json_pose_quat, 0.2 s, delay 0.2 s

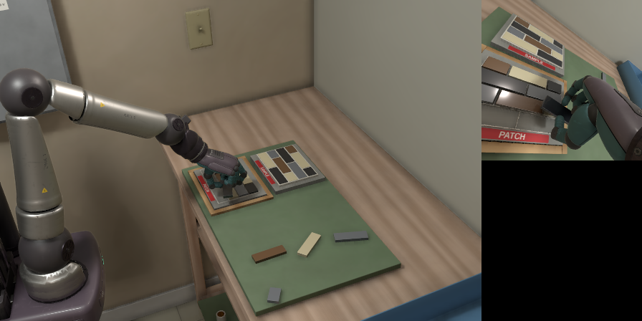R 499 168 61, 5 -1 -100, 99 -14 5, 11, tips 17 29 107, 18 64 108, 7 45 63, -10 42 56, -22 42 51. Base. Camera 344 -1052 969, 13 82 -56, 98 -20 -7
{"arm": {"position": [0.499, 0.168, 0.061], "rotation": [0.021, 0.756, 0.654, 0.018], "gripper": 0.011, "thumb": [0.017, 0.029, 0.107], "index": [0.018, 0.064, 0.108], "middle": [0.007, 0.045, 0.063], "ring": [-0.010, 0.042, 0.056], "little": [-0.022, 0.042, 0.051]}, "base": [0.000, 0.000, 0.000]}

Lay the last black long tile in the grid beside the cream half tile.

{"arm": {"position": [0.478, 0.190, 0.047], "rotation": [0.024, 0.656, 0.754, 0.028], "gripper": 0.000, "thumb": [0.017, 0.035, 0.104], "index": [0.019, 0.057, 0.105], "ring": [-0.010, 0.041, 0.056], "little": [-0.021, 0.041, 0.051]}}
